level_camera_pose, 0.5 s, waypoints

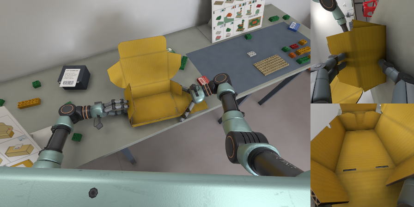R 102 666 385, -85 50 -15, -18 -2 98, 126, tips 0 -93 135, 12 101 130, -12 101 129. L -137 618 332, 97 11 19, -14 98 15, 77, tips 0 48 145, 12 -47 147, -12 -47 147. Base. Head 2 60. Camera 683, 0 87 50, 100 0 0
R525667346415550485482498598126t500500500i500500500m500500500 L466655333597511519486598515077t500500500i500500500m500500500 B500500500 E500500

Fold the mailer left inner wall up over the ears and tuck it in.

R526667346415550483480499598126t500519511i500489508m500501499 L466654333598510519487598515078t500501500i500500499
